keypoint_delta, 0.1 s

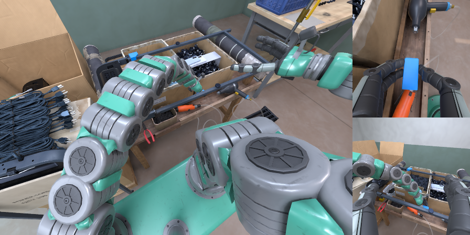R 221 256 396, -71 22 67, 67 -8 73, 126, tips 0 -75 146, 12 74 147, -12 74 147. L 164 678 634, 51 82 27, 54 -6 -84, 20, tips 0 19 144, 12 -19 146, -12 -19 146. Camera 1478, 0 84 55, 100 0 0

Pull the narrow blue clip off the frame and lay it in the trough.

R500500500500500500500500500 L522539511493499516508497491t500466481i500527488m500529486
